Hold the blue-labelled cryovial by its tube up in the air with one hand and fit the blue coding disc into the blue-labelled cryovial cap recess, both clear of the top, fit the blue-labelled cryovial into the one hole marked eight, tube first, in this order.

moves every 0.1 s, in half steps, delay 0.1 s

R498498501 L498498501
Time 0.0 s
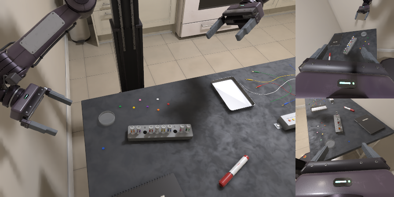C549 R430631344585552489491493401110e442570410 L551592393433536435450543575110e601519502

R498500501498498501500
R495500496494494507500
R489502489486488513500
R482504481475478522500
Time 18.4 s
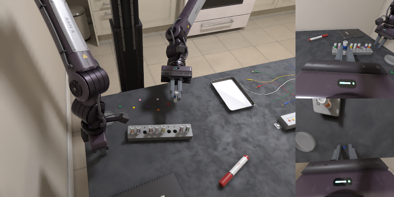C549 R458661333501600500529500404016e430542385 L519638369494521402400500507012e557582490

hold
hold
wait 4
R496496505
hold
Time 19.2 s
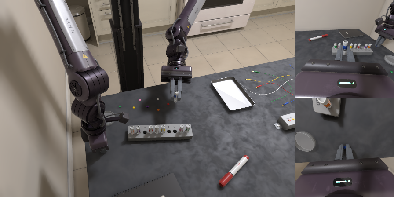C549 R457661333501600500529500404008e429542385 L519638369494521402400500507012e557582490

hold
hold
R499476504
R504454507
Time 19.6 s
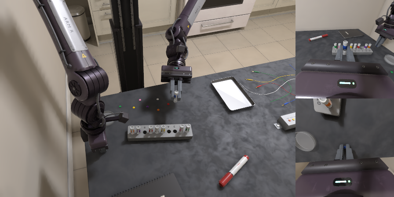C549 R457659334501600500529500404008e428540384 L519638369494521402400500507012e557582490

R524438517
R545434533
R559434541
R568436546
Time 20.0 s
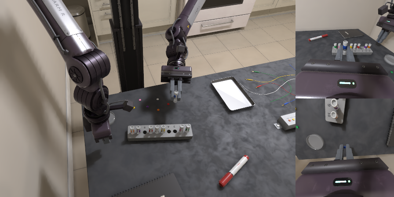C549 R464647338501600500529500404008e423529380 L519638369494521402400500507012e557582490

R570438546
R570438546
R570442548
R572444549
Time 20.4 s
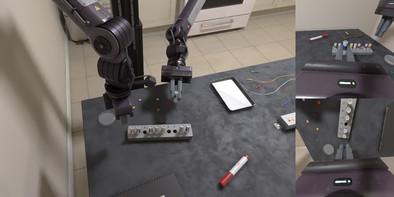C549 R482631349501600500529500404008e426522379 L519638369494521402400500507012e557582490

R576450550
R579460553
R581470553
R583478554
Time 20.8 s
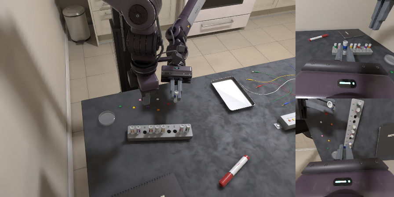C549 R500622360501600500529500404008e437519381 L519638369494521402400500507012e557582490

R581488553
R571494551
R556496538
R537498525
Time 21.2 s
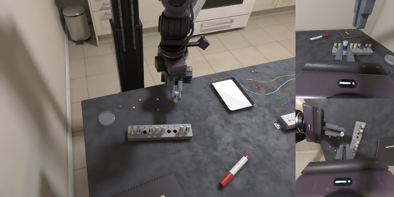C549 R517621370500600500529500404008e451520385 L519638369494521402400500506012e557582490

R517498515
hold
hold
hold
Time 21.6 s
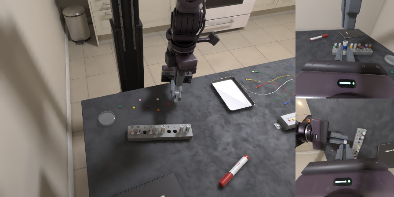C549 R519621372500600500529500404008e453521386 L519638369494521402400500507012e557582490

hold
hold
R498500501
R496500499
hold
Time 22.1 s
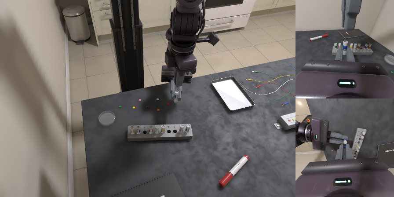C549 R519621371501600500529500404008e453521386 L519638369494521402400500507012e557582490

hold
hold
R498514501
R499532502
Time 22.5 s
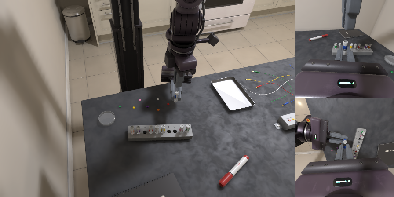C549 R519623371500600500529500404008e453521387 L519638369494521402400500507012e557582490

R499538504
R499532502
R499522502
R498512501
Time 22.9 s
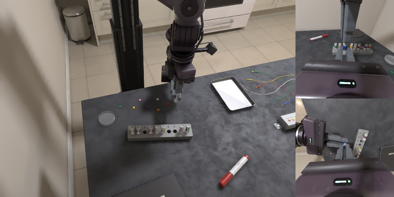C549 R520630371500600500529500404008e455526389 L519638369494521402400500507012e557582490

hold
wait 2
L498498501
R498498501500502500512
hold
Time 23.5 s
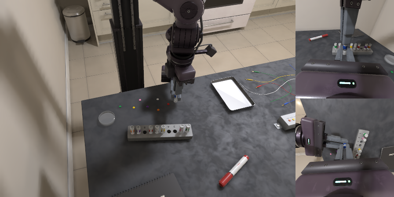C549 R519630371500600500528500404008e456526389 L519638369494521402400500507012e557582490

R497500503500500500500
hold
R498498501
R498492501
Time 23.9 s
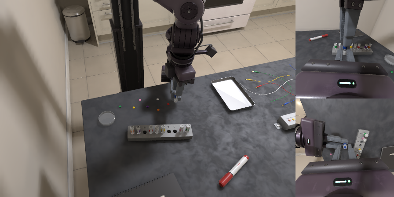C549 R519630371500600500528500404020e456526389 L519638369494521402400500507012e557582490

R496488501
R496490501
hold
hold
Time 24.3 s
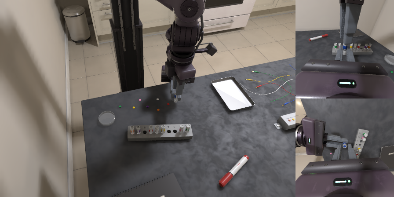C549 R519629371500600500528500404020e455525388 L519638369494521402400500507012e557582490

hold
R498500493
R498500483
R500502485
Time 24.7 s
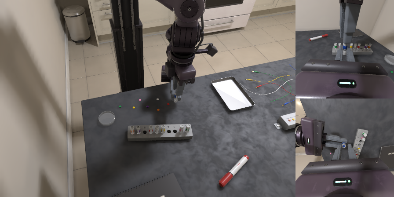C549 R519629369500600500528500404020e456526389 L519638369494521402400500507012e557582490

R500504494
R499504498
R498504499
R498498501
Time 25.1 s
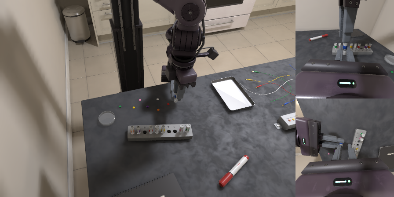C549 R520630368500600501528500404020e457527390 L519638369494521402400500507012e557582490

R497492503501500498500
R496490505503500488500
R500490508506500479506
R499492512508500471500
